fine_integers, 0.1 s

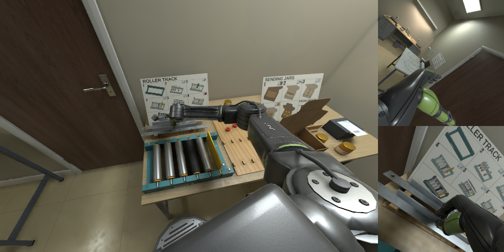R 604 -180 64, 1 0 -100, 97 -23 1, 0, tips 15 39 124, 23 54 125, 6 53 125, -10 40 61, -20 39 55. L 382 342 621, 99 -15 3, -14 -99 -2, 96, tips 15 12 123, 21 -106 124, 4 -106 125, -13 -107 122, -28 -104 102. Base. Head -26 47. Camera 94 -34 627, 61 -30 -73, -43 -90 0
60403,-18000,6382,24631,19436,59,0,1493,3923,12414,2312,5373,12489,631,5332,12508,-963,4008,6106,-2050,3939,5484,38192,34242,62132,21220,-1760,21849,9600,1503,1205,12306,2110,-10576,12420,398,-10631,12527,-1254,-10685,12157,-2815,-10443,10218,0,0,0,-4488,8194

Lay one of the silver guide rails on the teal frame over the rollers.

60415,-18002,6426,24630,19437,63,0,1616,5249,11938,2176,4720,12221,577,4707,12202,-970,4014,5943,-2021,3925,5366,38203,34260,62127,21230,-1790,21862,9600,1501,1195,12310,2112,-10562,12425,398,-10616,12531,-1257,-10692,12153,-2816,-10435,10223,1,5,1,-4485,8194
